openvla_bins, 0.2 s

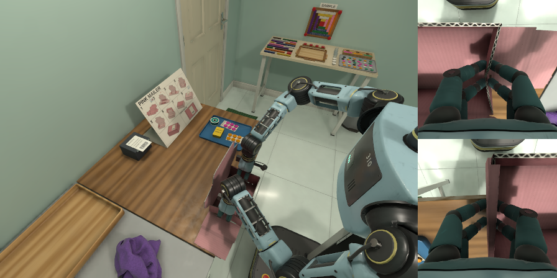R 173 182 997, -2 72 69, -46 61 -65, 3, tips 18 -6 128, 19 13 127, -19 13 127, -19 -6 129. L 76 313 853, -3 68 73, -46 64 -61, 0, tips 18 6 130, 19 -7 128, -19 -7 129, -19 7 129. Base. Camera 1636, 0 -69 -72

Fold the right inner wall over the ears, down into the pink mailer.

128 128 128 145 133 122 1 128 128 128 128 128 128 128 128 128 128 128 127 128 128 128 128 128 128 0 128 128 128 128 128 128 128 128 128 128 128 128 128 128 128
